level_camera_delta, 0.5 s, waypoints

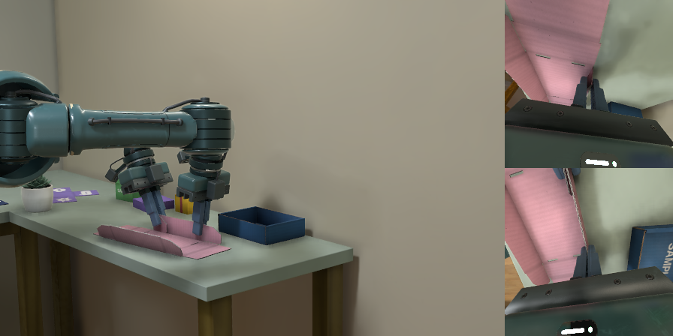R -116 431 1704, -12 99 9, 65 1 76, 1. L -209 430 1783, 31 91 -28, 66 0 75, 9. Base. Camera 458, 0 18 98, 100 1 0

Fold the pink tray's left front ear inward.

R499502500500499500499 L470470490501501500523 B500500500
